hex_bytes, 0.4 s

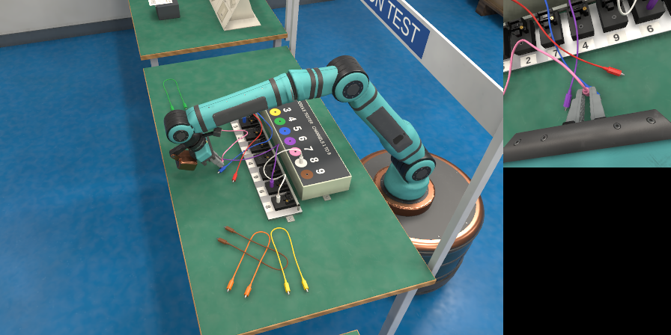R -114 1125 1106, 51 85 15, 28 0 -96, 11. Base. Camera 1962, 0 72 69, 100 0 0

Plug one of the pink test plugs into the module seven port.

92087A72B800800800FF9800800800
